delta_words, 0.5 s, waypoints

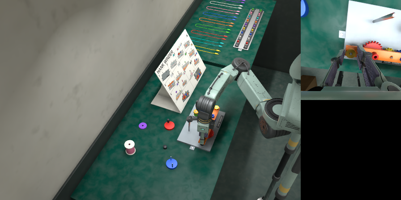R 185 1294 946, 0 100 0, 29 0 96, 35. Base. Camera 1361, -4 73 69, 100 6 0

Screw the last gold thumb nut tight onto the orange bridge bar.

R away 1 ccw 38 close 35 B500499500
